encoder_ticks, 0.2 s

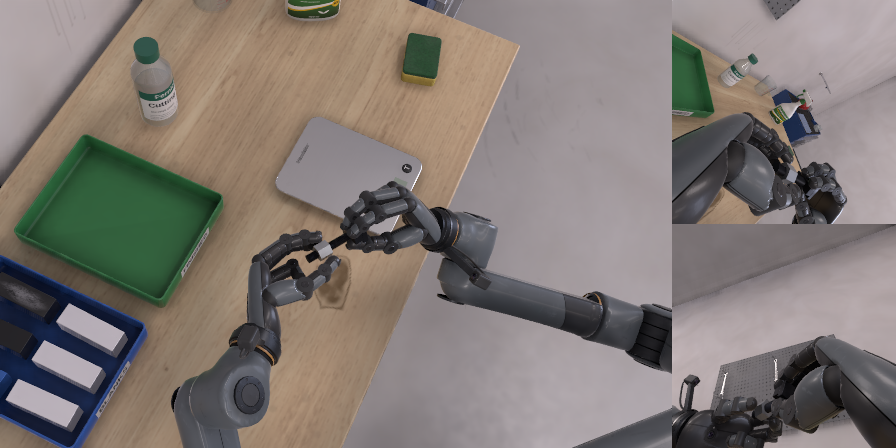R joints 32 12 -49 96 1 24 71, 479 202 267, -10 99 5, 45 0 89, 7, tips 17 37 123, 25 61 124, 6 61 123, -14 43 57. L joints -17 50 25 120 -67 47 -128, 470 255 267, 22 -98 0, -94 -21 27, 24, tips 16 -26 124, 25 -67 125, 6 -67 125, -13 -40 66. Torso joints 655. Camera 88 456 1223, 39 -22 -89, -35 -93 8
2409,2181,1494,3142,2065,2324,2855,7,17,37,123,25,61,124,6,61,123,-14,43,57,1850,2621,2335,3410,1286,2581,589,24,16,-26,124,25,-67,125,6,-67,125,-13,-40,66,655

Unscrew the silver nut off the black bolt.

2413,2178,1494,3130,2062,2346,2844,0,19,58,114,25,50,119,5,52,119,-13,43,57,1848,2628,2338,3410,1287,2583,599,10,18,-40,120,24,-60,123,6,-60,122,-13,-40,64,656
